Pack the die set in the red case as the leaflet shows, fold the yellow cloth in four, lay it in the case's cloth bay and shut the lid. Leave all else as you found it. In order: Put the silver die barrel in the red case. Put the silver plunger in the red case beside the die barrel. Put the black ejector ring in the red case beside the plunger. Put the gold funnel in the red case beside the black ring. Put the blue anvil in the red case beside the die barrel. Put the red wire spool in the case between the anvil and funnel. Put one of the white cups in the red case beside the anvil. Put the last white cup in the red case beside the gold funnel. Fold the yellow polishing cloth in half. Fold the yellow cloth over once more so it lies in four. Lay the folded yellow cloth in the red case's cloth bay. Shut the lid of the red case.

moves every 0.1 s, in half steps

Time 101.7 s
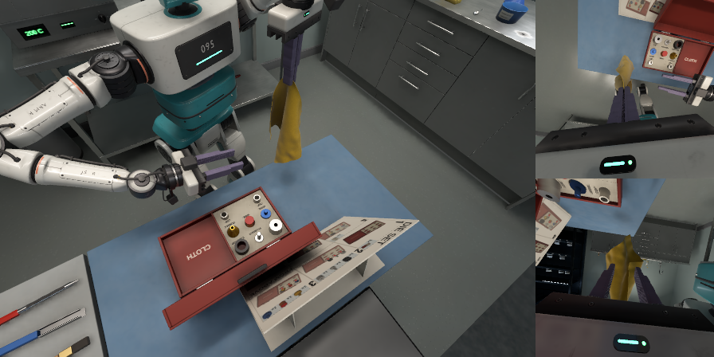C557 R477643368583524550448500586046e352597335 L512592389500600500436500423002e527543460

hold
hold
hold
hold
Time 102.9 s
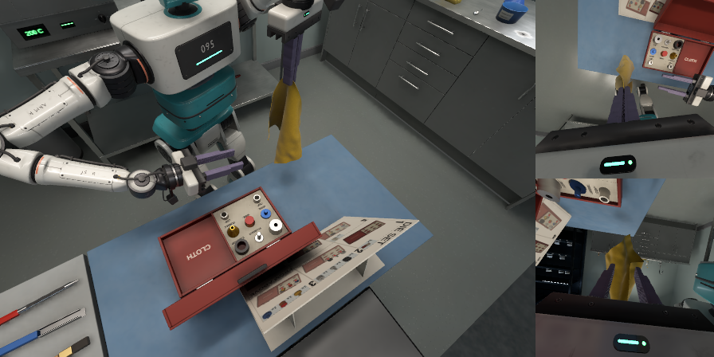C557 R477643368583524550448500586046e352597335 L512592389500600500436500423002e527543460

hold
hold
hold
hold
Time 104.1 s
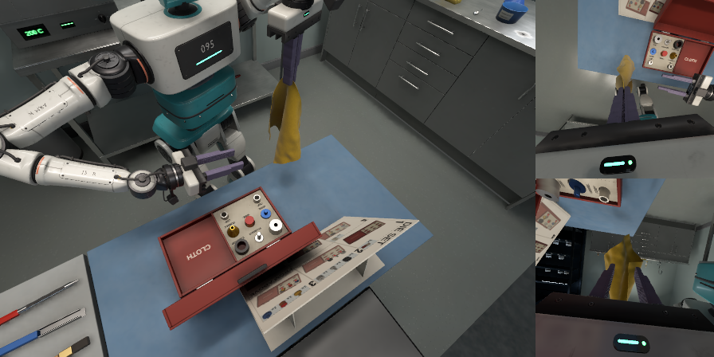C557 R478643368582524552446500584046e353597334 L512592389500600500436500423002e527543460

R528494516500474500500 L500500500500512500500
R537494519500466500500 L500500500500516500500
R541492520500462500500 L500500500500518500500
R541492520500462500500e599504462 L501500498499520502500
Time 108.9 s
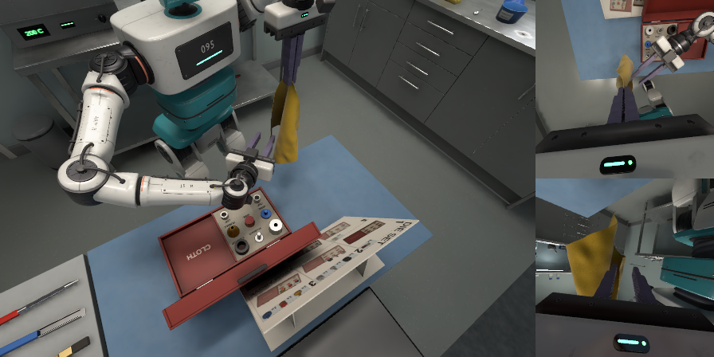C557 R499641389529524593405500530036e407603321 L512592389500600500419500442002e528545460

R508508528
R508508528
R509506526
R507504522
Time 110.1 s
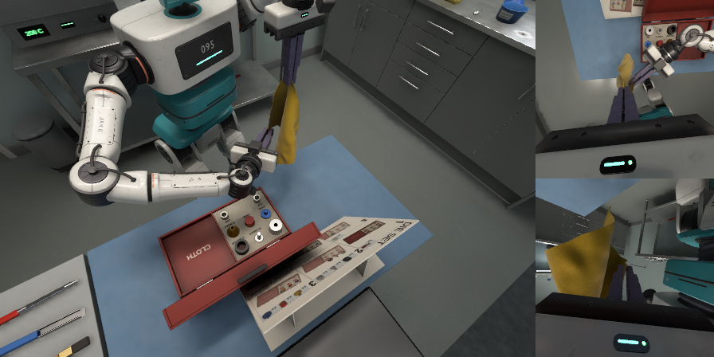C557 R501643397529524593405500530002e411605321 L512592389500600500419500442002e528545460

hold
hold
hold
hold
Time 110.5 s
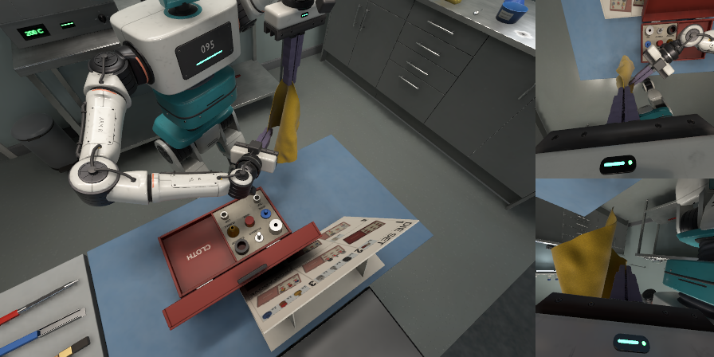C557 R501643397529524593405500530002e411605321 L512592389500600500419500442002e528545460

hold
hold
hold
hold
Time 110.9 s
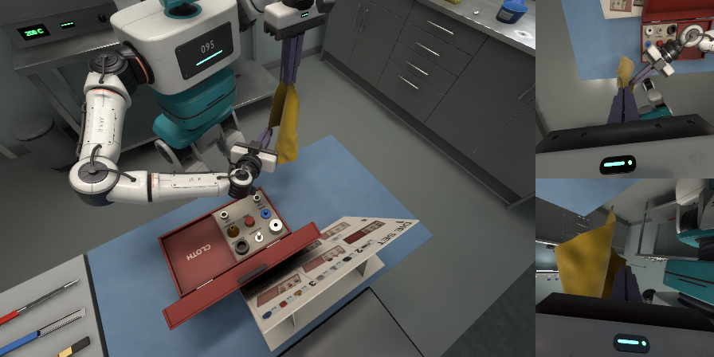C557 R501643397529524593405500530002e411605321 L512592389500600500419500442002e528545460

R497498500496502505500 L506500508500494500500
R492498501491506508500 L513502516500486500500e504492520
R486496504483510514500 L520504528502478501500
R482494506476512519500 L525506538503470503500
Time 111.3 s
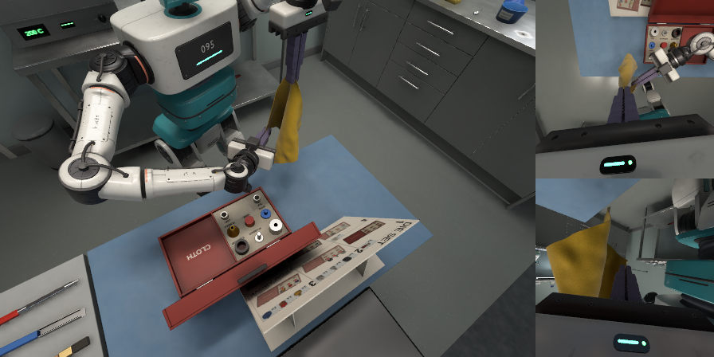C557 R500643397531530590406498533002e408599321 L514592392500600500423500436002e530545464

R481490507473514519500 L530510542503466503500
R481488507475514520500e487418502 L531512543503464503500
R482488506475514520500e495410509 L529514543505464504500
R483486507475514520500 L527516542503464505500
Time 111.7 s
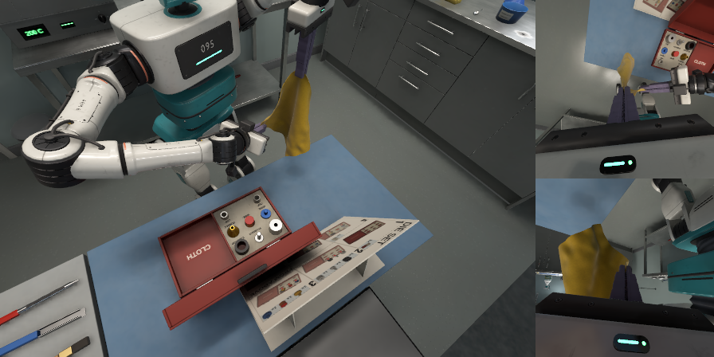C557 R495640399534554577411491546002e405582321 L521595402497600502446500416002e534546473

R483486507475514520500 L526518541503464505500
R486484507475514520500 L526520541505464507500
R486484507475514520500 L524524542503464508500
R488484508473516522500 L523526541502464507500e513512549
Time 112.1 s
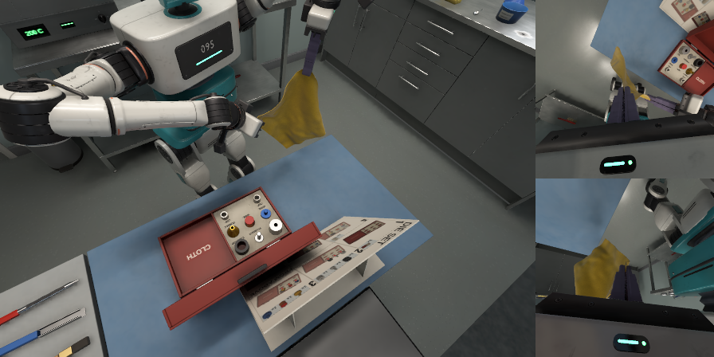C557 R492637400532573561419488557002e407561328 L527600411491600503471500404002e539549483

R489482509473516522500 L521528540501464508500e512512550
R491482508475514520500 L518528540502464510500e512518550
R491482508475514520500 L518532540502464510500e512522550
R493480508475516520500 L518534537499464510500
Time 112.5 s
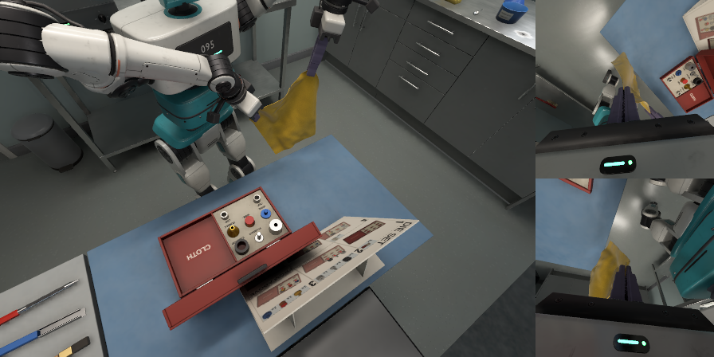C557 R490634402526586544427488567002e413541343 L531605419485599501495500400002e541553494

R496480510475516520500 L515534537499466510500
R498480511475514520500 L514536539499466510500
R500480513475514520500 L511538536498464511500
R500480513476514519500e535474567 L510540535498464511500
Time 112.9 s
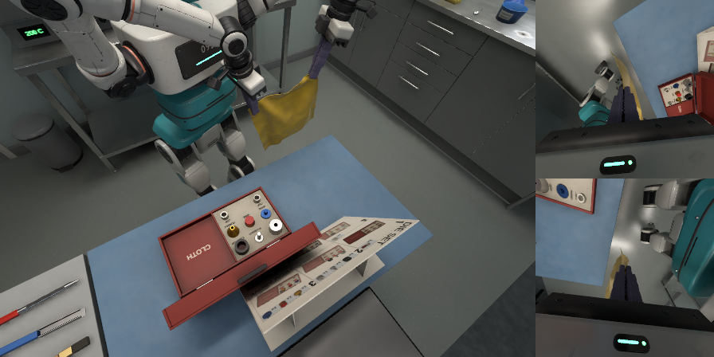C557 R489629404514597520438493578002e419529361 L535614428476597493526500403002e543560507

R502480513476514519500e541486554 L507540535497464513500
R505480512476514519500e543494551 L505538531495466512500
R505484512481512516500 L506530524496474507500
R503490508488508511500 L504520517496482505500
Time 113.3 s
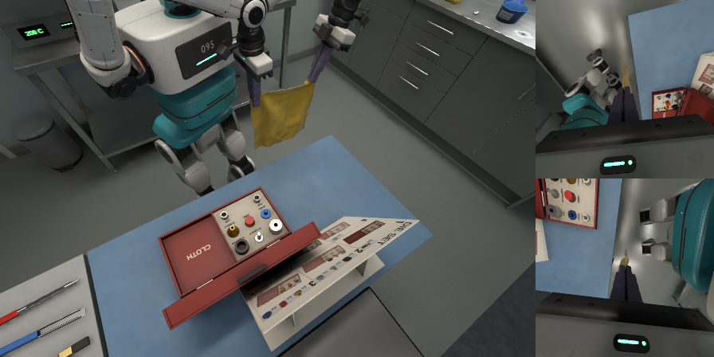C557 R490624407502600503447499585002e428527372 L536623435471594484548500412002e543568519

R500494503 L499510507
L499502502500498500500
R500500500498500499500
hold
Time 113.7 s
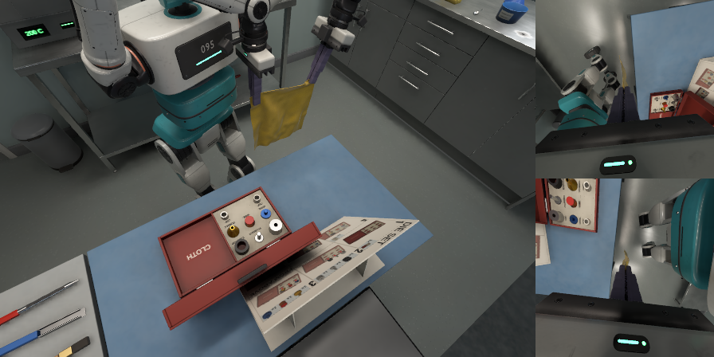C557 R490624408500600500448500585002e429527375 L536624436471594482552500414002e542570521

R500500500
hold
hold
hold
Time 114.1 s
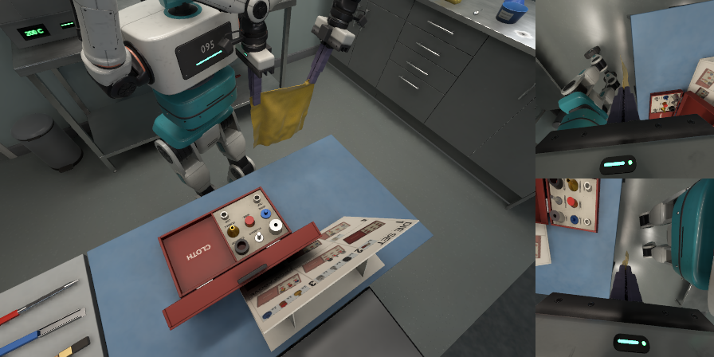C557 R490624408500600500448500585002e429527375 L536624436471594482552500414002e542570521

hold
hold
hold
hold
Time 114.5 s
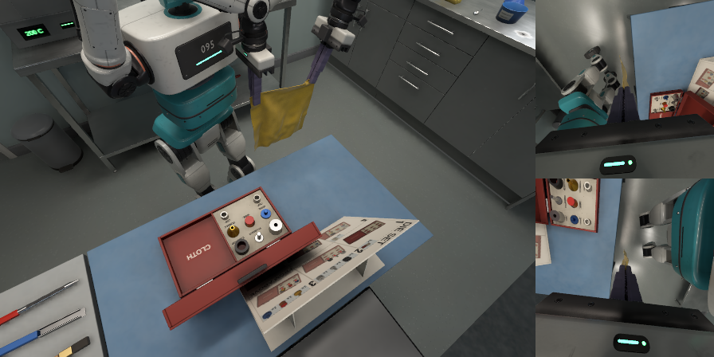C557 R490624408500600500448500585002e429527375 L536624436471594482552500414002e542570521

hold
hold
hold
hold
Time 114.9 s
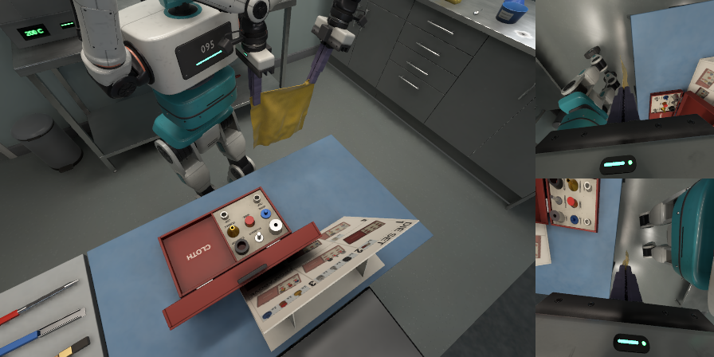C557 R490624408500600500448500585002e429527375 L536624436471594482552500414002e542570521

hold
hold
hold
hold
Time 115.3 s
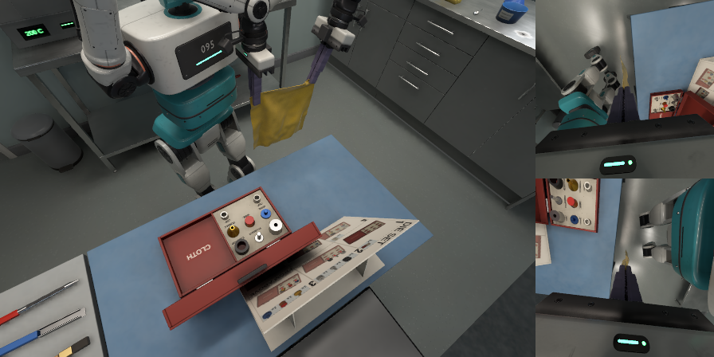C557 R490624408500600500448500585002e429527375 L536624436471594482552500414002e542570521

hold
hold
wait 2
R501520498 L501522498
R503544497 L503544497e503508500
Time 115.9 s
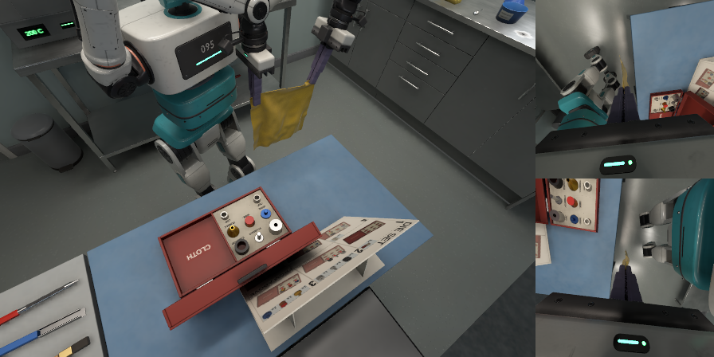C557 R490625408500600500448500585002e430527375 L536626436471594482552500414002e543571521

R502570494 L509568489e507508492
R506586490 L514582478
R516584472 L524578460498498499500
R529574454498500499500 L537562442497498497500
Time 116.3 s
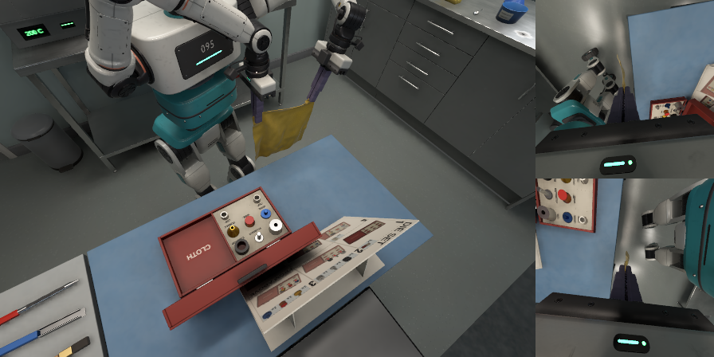C557 R492642405500600499448500585002e438532374 L539642431471594482552500414002e546573516

R538560438497500497500 L543550429495500496500
R543548429495500496500 L547546424
R546542426e525532480 L547542424494498498500e519508424
R547542424495500496500e525540468 L547540424494498498500e513510424
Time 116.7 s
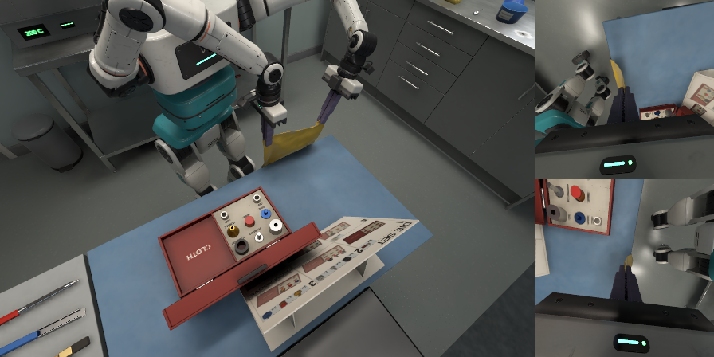C557 R501654390501600498448502585002e445540369 L549652415472594480552498414002e550574500

R547538424495500496500e522554445 L548538423495500496500
R547534421495502496500e515566431 L548536420495500496500
R548528420495502496500e509572431 L548530417495498496500
R551524420495500496500e506574439 L549526418494498495500
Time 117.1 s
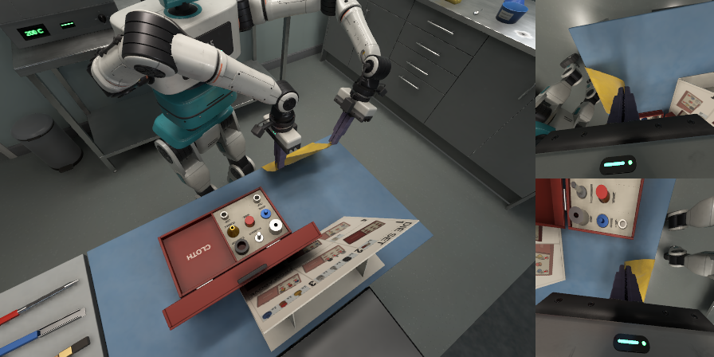C557 R510661375502600495448505585002e449555355 L558660400473594478551495414002e552579481

R551520417494500495500e507570453 L549524418494500495500
R548520420493500496500e507566464 L551524420494500498500
R538516435e508552478 L541518435494498498500
R526510454497500497500 L528512453
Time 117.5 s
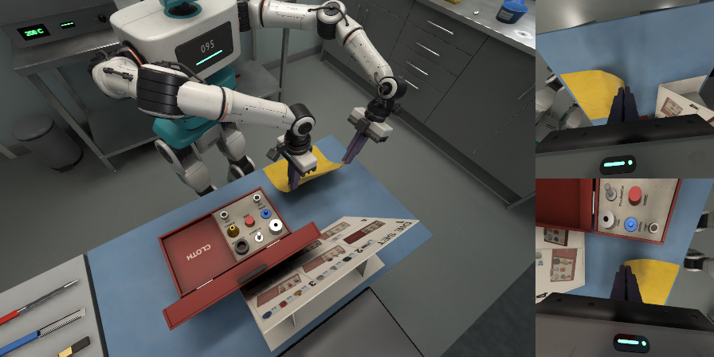C557 R520666357504600492448509585002e451569346 L568666382474593475551492415002e548588461

R514504478 L515504476
hold
hold
hold
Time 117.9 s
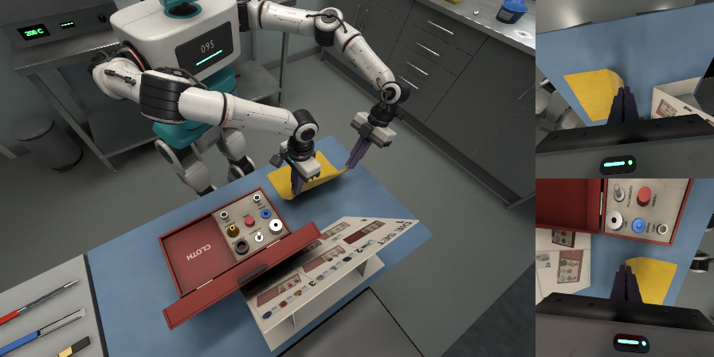C557 R523667353505599491448510585002e451571346 L571667378476593474552490415002e547590457

hold
hold
R493504518502502501500 L491504516
R484510537503502503500 L480508535504502501500
R473518556507502504500 L470514559507504504500
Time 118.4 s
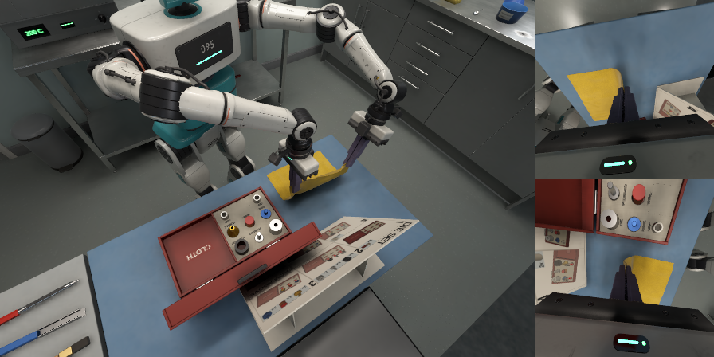C557 R521668357504600492449509586002e451570347 L569668382475594475551491415002e549589462

R464526569509504505500 L460522574509504505500
R463536571507504504500 L457530577506502505500
R466542566506502502500 L460536574506502505500
R467546559506502502500e514508512 L464544566506502505500
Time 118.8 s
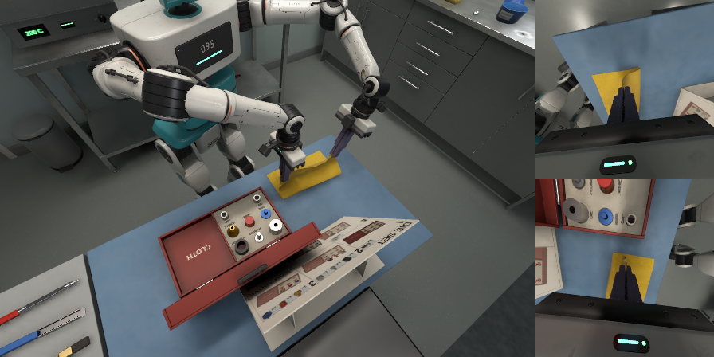C557 R514675371502600497451503587002e452571347 L560674398472594480550496413002e552587477

R470548553505502504500 L466548558505502504500
R477546539 L472548547503502503500e504506530
R485542527 L481544534
R491538516 L489540522
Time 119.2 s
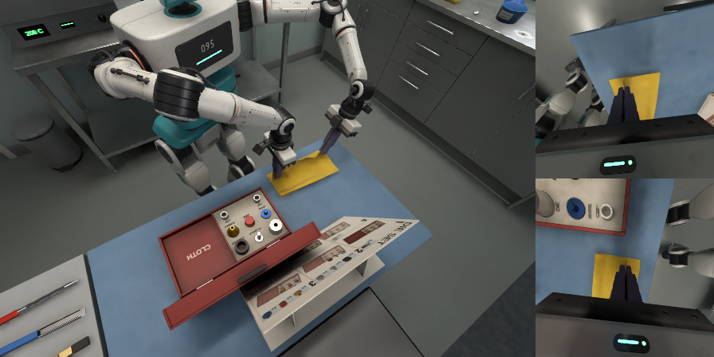C557 R508685380500600499451501587002e456574350 L554684408470594483549499413002e553589485

R494534510503500500522e505526497 L493536515503500500522
R499518504e501522493 L498520506
R500504500500500500500 L500506500500500500500
hold
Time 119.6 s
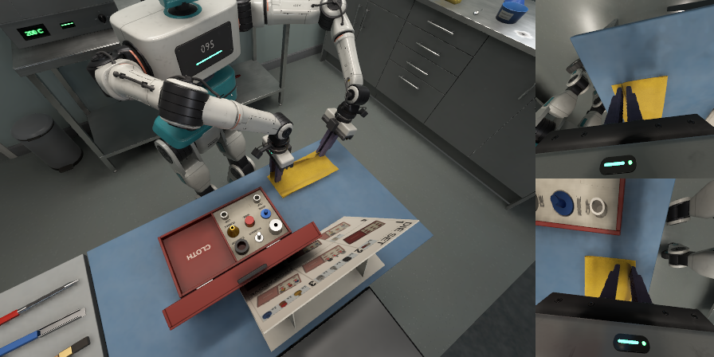C557 R508690382500600500451500587023e457577350 L553689410470594484549500413008e554591485

R500500500 L500500500
hold
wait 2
R499500502 L500500503
R491498513 L501498511
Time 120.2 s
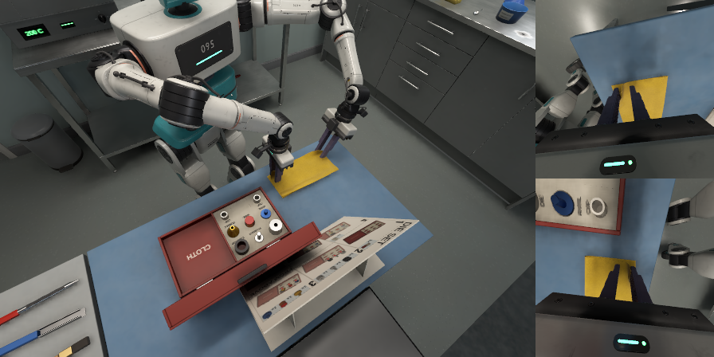C557 R508690382500600500451500587024e457577350 L553689410470594483549500413024e554591485

R485494527 L501494520
R482492532 L502494525
R484492531 L503492524
R487480515 L504476511
